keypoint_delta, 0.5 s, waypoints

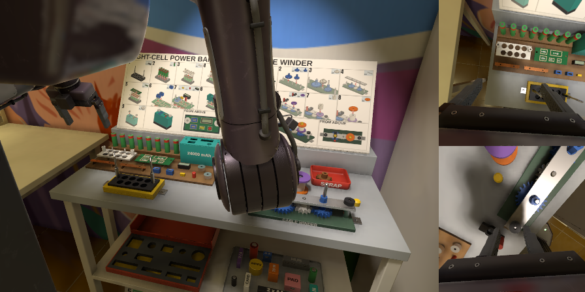R 98 376 589, 0 100 1, 43 0 -90, 42. L -380 273 730, 7 94 34, 98 0 -19, 110. Base. Camera 457, 0 43 90, 100 -1 0

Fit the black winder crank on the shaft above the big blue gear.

R454499541467501462532501536 L499500500 B500500500
